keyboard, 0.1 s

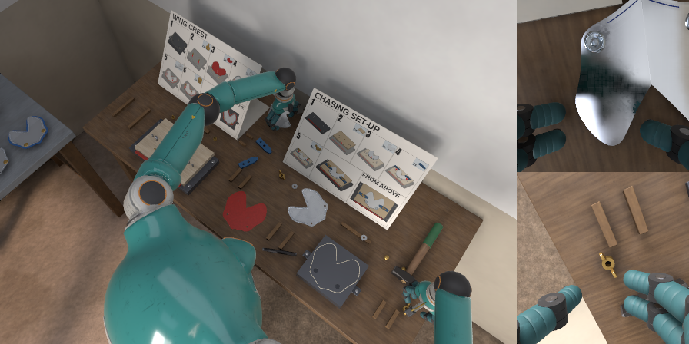R 412 1158 194, 0 100 0, -51 0 86, 34, tips 0 -26 145, 12 25 146, -12 25 146. L 67 1245 871, 1 100 0, 79 0 61, 56, tips 0 37 135, 12 -36 136, -12 -36 136. Base. Camera 1266, -2 88 47, 100 2 0

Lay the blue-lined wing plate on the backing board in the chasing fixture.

L> f1
